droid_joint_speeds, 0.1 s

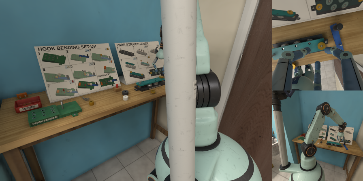R joints 52 17 100 12 50 86, 309 -389 101, 8 -8 -99, -81 -59 -2, 46, tips 0 -31 147, 27 15 147, -27 15 146. Torso joints 200. Base. Camera -162 439 364, 59 -70 -41, -76 -65 2

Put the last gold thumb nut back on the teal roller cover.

[-0.09, -0.34, 0.48, -0.01, -0.32, -2.04, 0.67, 0.000, 0.000, 0.000, 0.000, 0.000, 0.000, 0.000, 0.000, 0.000, 0.000, 0.000, 0.000, 0.00]
